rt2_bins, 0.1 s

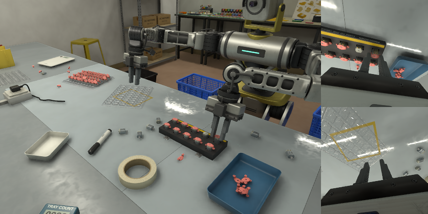R 447 -378 111, 18 0 -98, 0 100 0, 31. L 488 84 53, 25 0 -97, 0 100 0, 23. Base. Camera 1046 352 486, -64 -60 -48, -68 73 -2

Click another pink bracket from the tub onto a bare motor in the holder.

0 128 128 128 128 128 128 184 127 128 127 128 128 128 255 128 128 128
